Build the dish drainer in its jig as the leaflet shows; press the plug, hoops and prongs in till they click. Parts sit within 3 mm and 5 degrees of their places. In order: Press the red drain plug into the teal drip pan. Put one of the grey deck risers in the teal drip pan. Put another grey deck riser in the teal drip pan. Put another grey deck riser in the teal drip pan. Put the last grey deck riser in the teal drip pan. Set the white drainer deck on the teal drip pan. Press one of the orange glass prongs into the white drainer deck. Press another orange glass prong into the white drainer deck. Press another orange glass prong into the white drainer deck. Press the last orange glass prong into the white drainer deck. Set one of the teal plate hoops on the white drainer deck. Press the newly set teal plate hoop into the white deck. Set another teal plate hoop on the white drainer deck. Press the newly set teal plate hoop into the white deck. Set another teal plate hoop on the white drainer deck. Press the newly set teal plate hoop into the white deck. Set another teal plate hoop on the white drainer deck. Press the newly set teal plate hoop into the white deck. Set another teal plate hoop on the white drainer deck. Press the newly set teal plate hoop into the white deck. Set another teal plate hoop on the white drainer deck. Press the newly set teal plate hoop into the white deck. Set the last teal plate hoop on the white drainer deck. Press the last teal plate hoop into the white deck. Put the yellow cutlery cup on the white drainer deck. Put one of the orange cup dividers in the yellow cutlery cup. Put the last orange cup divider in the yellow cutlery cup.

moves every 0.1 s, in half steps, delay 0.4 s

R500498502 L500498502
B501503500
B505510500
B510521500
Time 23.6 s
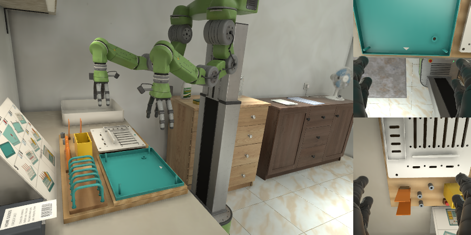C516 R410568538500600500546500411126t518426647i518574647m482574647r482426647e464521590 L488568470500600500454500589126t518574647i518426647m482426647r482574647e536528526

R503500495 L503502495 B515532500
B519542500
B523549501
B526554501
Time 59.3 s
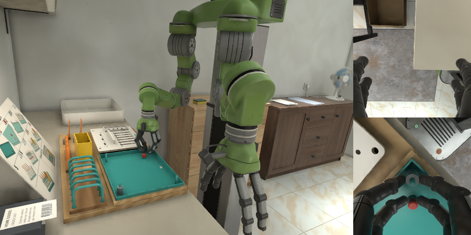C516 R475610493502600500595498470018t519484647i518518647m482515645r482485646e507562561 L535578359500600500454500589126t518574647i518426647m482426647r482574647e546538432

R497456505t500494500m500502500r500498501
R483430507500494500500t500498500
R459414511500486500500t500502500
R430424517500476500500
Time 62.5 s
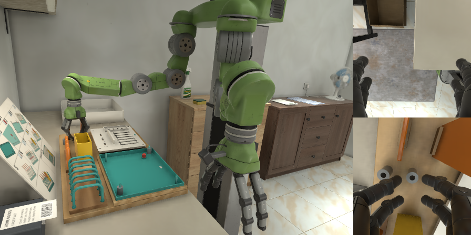C516 R386610513500600500574500567028t518478646i518522647m482522647r482478647e459545540 L535577359500600500454500589126t518574647i518426647m482426647r482574647e546538432

Rt500504500i500497500
Rt500502499i500495498m500496498r500504498
R502484502t500507497i500488495m500490496r500511496
R502458502t500511495i500482492m500485493r500516493
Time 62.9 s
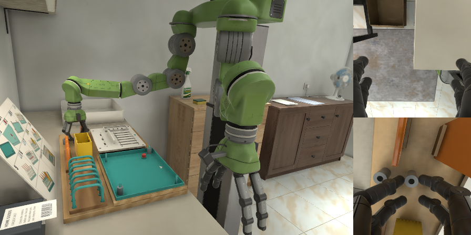C516 R386612513500600500574500567018t518482646i518516647m482516647r482484646e459546540 L535577359500600500454500589126t518574647i518426647m482426647r482574647e546538432

R508428497500496500500m500487494
R518408489500488500500t500512495i500483493m500491496
R536410475500480500500
R554430460502470498500i500484493
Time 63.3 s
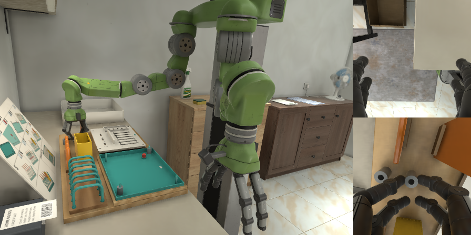C516 R386608513500600500574500567014t518484646i518514646m482507643r482494643e459544540 L535577359500600500454500589126t518574647i518426647m482426647r482574647e546538432

R566456449502464498500t500511496m500493497r500507497
R570476447502460498500
R571488446500460498500
R572490448500460498500t500510496i500485494
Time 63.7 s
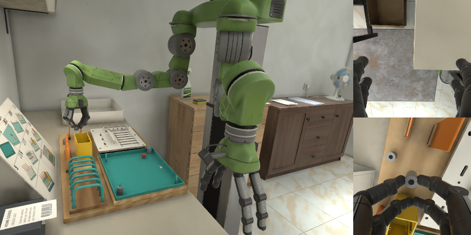C516 R391593509499600499567501574013t518484646i518514646m482506643r482494643e462540540 L535577360500600500454500589126t518574647i518426647m482426647r482574647e546538432

R570490449500460498500r500506497
R570490449500460498500i500486494m500494497
R570490449500462498500
R570490449500462498500
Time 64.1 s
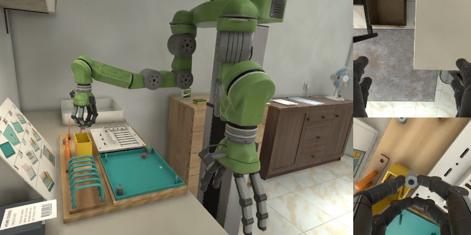C516 R406588498499600500544500590014t518484646i518514646m482506643r482494643e470538537 L535578359500600500454500589126t518574647i518426647m482426647r482574647e546538432

R570490449500460498500
R568490449500460498500
R566494449500462498500
R566500451500464500500
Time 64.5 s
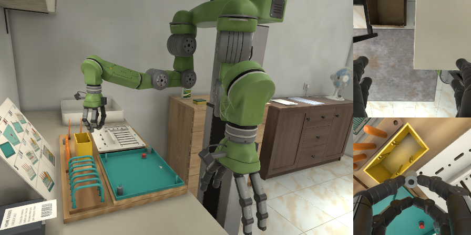C516 R422586485499600500514500599014t518484646i518514646m482506643r482494643e480537535 L535577359500600500454500589126t518574647i518426647m482426647r482574647e546538432

R552514462498472500500
R527532481498484498500
R509534496
R502518502
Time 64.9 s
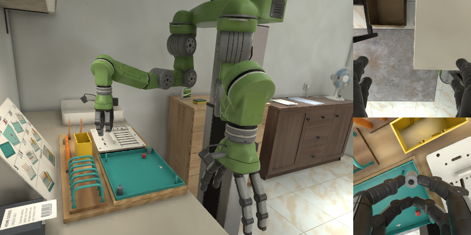C516 R436585474500600501486499599014t518484646i518514646m482506643r482494643e485536532 L535577359500600500454500589126t518574647i518426647m482426647r482574647e546538432

hold
R501498504
hold
R501508504
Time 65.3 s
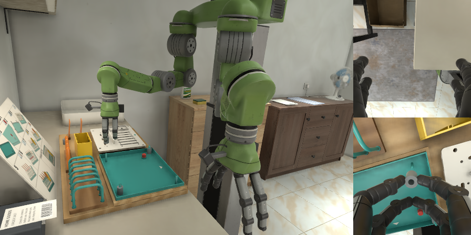C516 R440590471500600500479500598014t518484646i518514646m482506643r482494643e486539532 L535577359500600500454500589126t518574647i518426647m482426647r482574647e546538432

R498522502498500500500
R499536504
R499540504496500501500
R499536504
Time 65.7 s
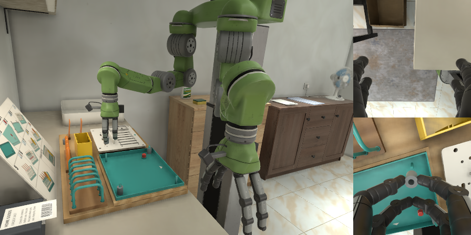C516 R439591471500600500479500598014t518484646i518514646m482506643r482494643e486539532 L535577359500600500454500589126t518574647i518426647m482426647r482574647e546538432

R499530504
R500532502
R500542502498500500500
R500546502
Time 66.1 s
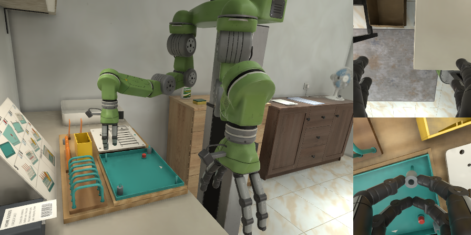C516 R439598471500600499479501598014t518484646i518514646m482506643r482494643e486542533 L535578359500600500454500589126t518574647i518426647m482426647r482574647e546538432

R501544504
R500530502
R500514502
Re498514498 Le500498498
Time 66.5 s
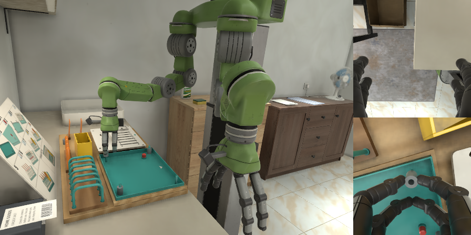C516 R439607471500600498479502598014t518484646i518514646m482506643r482494643e487547533 L535578359500600500454500589126t518574647i518426647m482426647r482574647e546538432

hold
hold
hold
Rt500505498i500493498m500497499r500503499
